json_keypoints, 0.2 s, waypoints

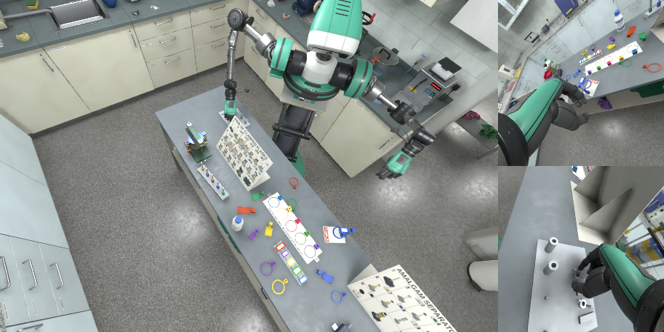R 183 -401 27, 0 0 -100, 94 35 0, 14, tips 15 26 125, 15 67 125, 7 43 74, -10 40 66, -22 39 59. L 468 401 321, 0 0 -100, -92 39 0, 18, tips 15 -31 124, 23 -64 125, 6 -63 125, -10 -40 66, -22 -39 59. Base. Camera 1100 -163 1214, -46 -3 -88, -27 96 10
{"right": {"points": [182.4, -401.5, 146.5, 166.4, -407.3, 26.5, 198.7, -395.3, 26.5], "thumb": [15.1, 25.8, 124.6], "index": [14.9, 67.1, 125.3], "middle": [6.6, 43.4, 74.3], "ring": [-9.7, 40.3, 66.2], "little": [-21.6, 38.6, 59.4]}, "left": {"points": [467.4, 401.0, 441.4, 450.1, 408.5, 321.4, 485.0, 393.8, 321.4], "thumb": [15.1, -30.6, 124.1], "index": [23.3, -63.7, 125.5], "middle": [6.4, -63.3, 125.2], "ring": [-9.7, -40.2, 66.1], "little": [-21.5, -38.9, 59.3]}, "base": [0.0, 0.0, 0.000]}

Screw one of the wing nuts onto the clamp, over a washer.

{"right": {"points": [181.4, -401.5, 140.9, 165.4, -407.3, 20.9, 197.5, -395.5, 20.9], "thumb": [15.2, 25.8, 124.6], "index": [14.6, 67.2, 125.2], "middle": [6.4, 43.5, 73.9], "ring": [-9.7, 40.4, 66.4], "little": [-21.4, 38.5, 59.3]}, "left": {"points": [467.4, 401.1, 441.4, 450.0, 408.6, 321.4, 484.9, 393.9, 321.5], "thumb": [15.1, -29.9, 124.2], "index": [23.7, -64.0, 125.5], "ring": [-9.8, -40.3, 65.9], "little": [-21.1, -39.2, 59.4]}, "base": [-0.1, -0.1, 0.000]}
